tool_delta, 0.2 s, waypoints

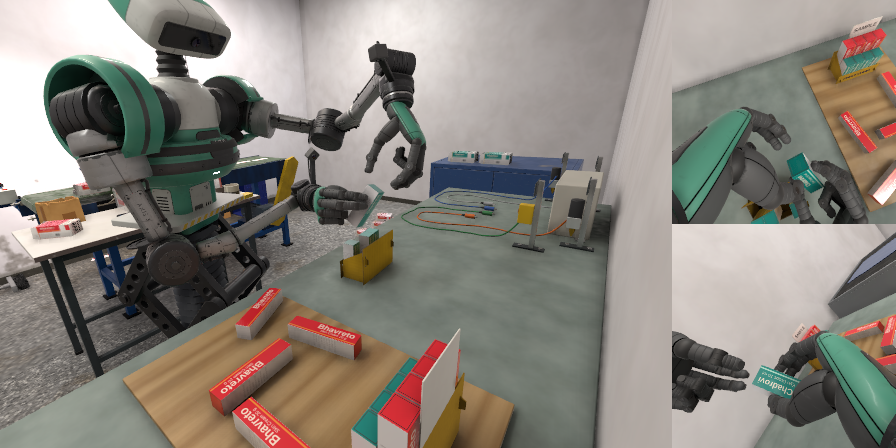R 47 172 616, 91 3 -42, -41 -18 -89, 24, tips 16 27 124, 23 66 126, 6 67 125, -10 43 56, -22 42 51. L 86 121 612, -53 84 -10, -72 -38 57, 47, tips 16 -16 124, 24 -78 125, 6 -78 125, -10 -41 66, -21 -39 59. Base. Camera 376, -2 33 94, 100 5 0

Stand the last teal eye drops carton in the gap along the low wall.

R500500500500500500485t501508499i499496499m500497499r500499500l500500500 L499500505500500500499i500500500m500500500r500500500l500500500 B500500500
